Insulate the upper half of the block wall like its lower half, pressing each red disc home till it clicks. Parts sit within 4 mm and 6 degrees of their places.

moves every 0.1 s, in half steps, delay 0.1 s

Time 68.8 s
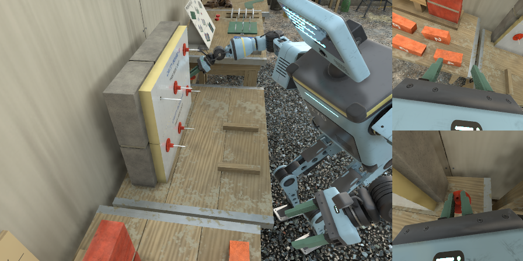C541 R480686592419558491484494599015e602637592 L550646325421562504505500600068e660648310

R570432442511488508500e580522491
R561432435515484510500
R548434429520480513500
R536438425524478516500
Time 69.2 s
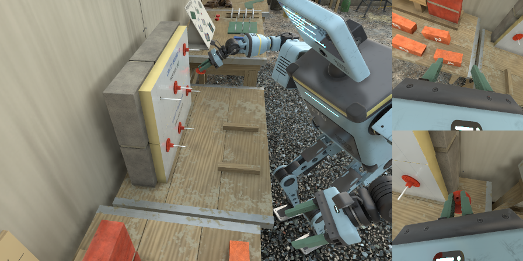C541 R497669579416553490478483596015e620640590 L550646325421562504505500600068e660648310

R522444427525476518500
R511450429525476518500
R502456434525476518500
R498460437525476518500e489494502
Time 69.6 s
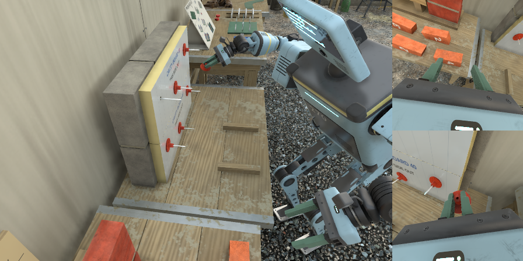C541 R503656563412544485466462586015e626642589 L550646325421562504505500600068e660648310

R492464438524476516500e483488507
R490466438526476516500e475492504
R485470439525478518500e471498505
R483470443525478518500e465494506
